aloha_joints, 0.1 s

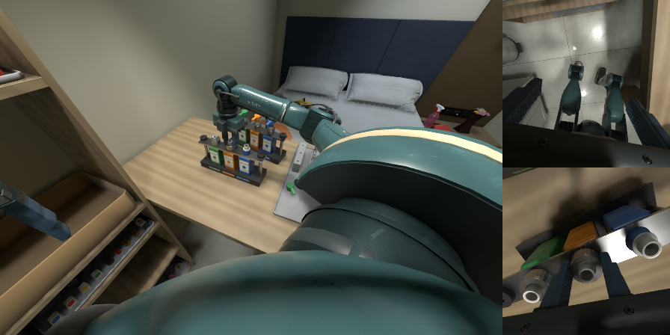R joints 62 52 -53 79 -108 101 102, 518 -375 146, -1 3 -100, -99 -14 1, 36. L joints 155 26 -132 120 -39 67 -119, 334 112 331, 0 0 -100, 0 -100 0, 110. Torso joints 414. Base. Head -45 45. Camera 87 -57 544, 50 -50 -71, -71 -71 0
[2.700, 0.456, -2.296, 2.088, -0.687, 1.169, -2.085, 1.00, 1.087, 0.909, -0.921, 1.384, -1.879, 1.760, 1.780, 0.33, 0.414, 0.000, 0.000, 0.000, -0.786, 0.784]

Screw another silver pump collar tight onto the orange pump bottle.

[2.701, 0.456, -2.295, 2.089, -0.687, 1.169, -2.085, 1.00, 1.088, 0.906, -0.923, 1.382, -1.883, 1.767, 1.797, 0.49, 0.414, 0.000, 0.000, 0.000, -0.784, 0.784]
